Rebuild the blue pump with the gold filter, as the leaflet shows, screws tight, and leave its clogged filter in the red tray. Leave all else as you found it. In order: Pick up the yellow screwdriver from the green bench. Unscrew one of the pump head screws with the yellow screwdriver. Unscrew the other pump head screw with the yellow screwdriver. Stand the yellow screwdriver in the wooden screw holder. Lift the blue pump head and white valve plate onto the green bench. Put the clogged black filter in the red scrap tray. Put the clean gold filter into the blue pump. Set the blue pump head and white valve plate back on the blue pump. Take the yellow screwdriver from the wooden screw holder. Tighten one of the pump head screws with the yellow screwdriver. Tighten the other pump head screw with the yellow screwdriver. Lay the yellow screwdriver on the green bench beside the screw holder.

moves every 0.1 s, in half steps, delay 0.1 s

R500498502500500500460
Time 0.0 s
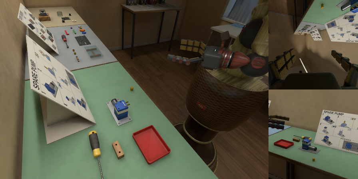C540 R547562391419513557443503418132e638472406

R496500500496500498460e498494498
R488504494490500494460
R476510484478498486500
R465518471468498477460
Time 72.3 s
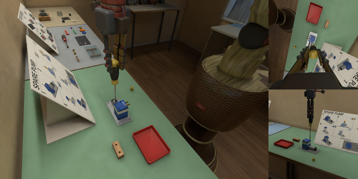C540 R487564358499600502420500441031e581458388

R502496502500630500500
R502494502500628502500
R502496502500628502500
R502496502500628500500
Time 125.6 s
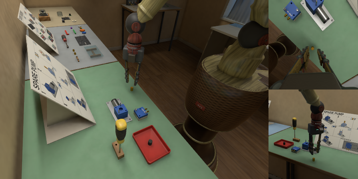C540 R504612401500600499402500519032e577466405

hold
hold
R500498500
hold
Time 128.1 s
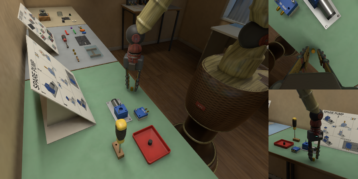C540 R505622401500600500402500519032e571472404

hold
hold
hold
hold
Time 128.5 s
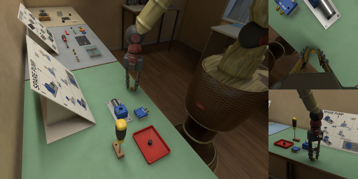C540 R505622401500600500402500519023e571472404

hold
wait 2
R504496500500500500497
R504496500500500500497
hold
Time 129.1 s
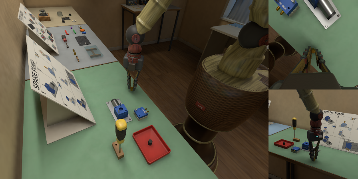C540 R505622401500600500402500519014e571472404

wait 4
R502484498
R500472494500500502500
R494454480500500510500
R493442462498500518500
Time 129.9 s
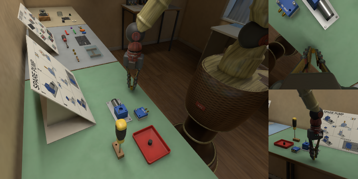C540 R504618400498600500402498519014e574469404

R485434440495498526500
R479436424493498530500
R476444412493498528500
R474452407494498518500
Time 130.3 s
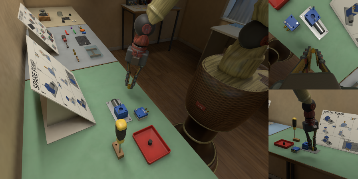C540 R500606385479598496404480518014e585462399

R474466403498498502500
R472476403500498488500
R476494406505498474500
R478506414507498468500
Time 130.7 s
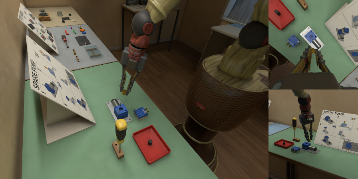C540 R495601366485599497403485517014e581464390

R485524434507498472500
R493534456502498480500
R500532482
R502522496
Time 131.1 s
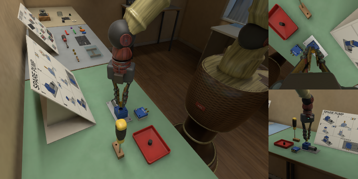C540 R492608355500600500401500515014e570473383

hold
R504502502500500500500
hold
hold
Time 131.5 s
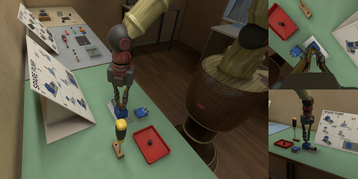C540 R493609356500600500401500515014e569474383

hold
hold
R502496502
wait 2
R500498502
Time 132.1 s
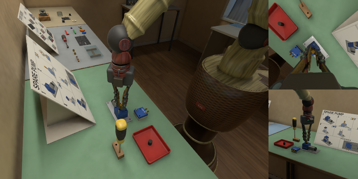C540 R492609356500600500401500515014e569474383

hold
hold
R502496502
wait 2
Re500512500
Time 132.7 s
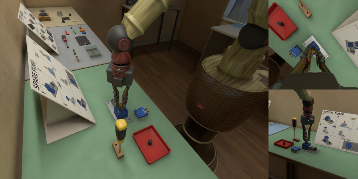C540 R492609356500600500401500515014e569474383

hold
hold
hold
R502498502
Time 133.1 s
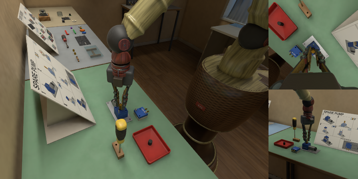C540 R492609356500600500401500515014e569474383

R502500502
R504504502
R504506500
R504510500
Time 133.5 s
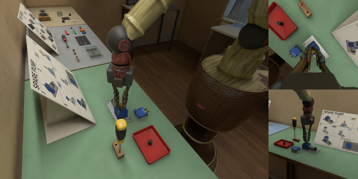C540 R492611356500600500401500515014e569475383

R502510500
R502510502
R502508502
R502506502
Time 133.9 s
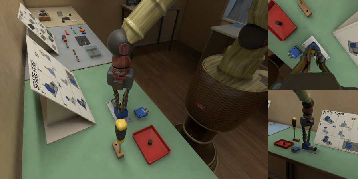C540 R492613356500600500401500515014e568476383

R502504500
R502502500
R502496500
hold
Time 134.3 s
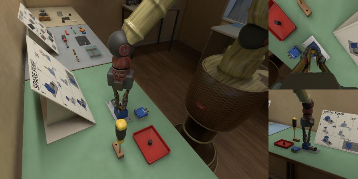C540 R492614356500600500401500515014e568476382

hold
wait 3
R502498502500500500512
hold
hold
